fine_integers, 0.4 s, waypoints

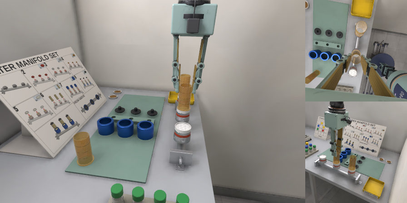R 551 -309 187, 0 0 -100, -100 -1 0, 41. Camera 582 267 389, 13 -90 -43, -99 -15 2
55052,-30877,18664,22262,-22106,-6,4126

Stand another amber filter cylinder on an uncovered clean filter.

55065,-30862,18616,22265,-22107,6,5451
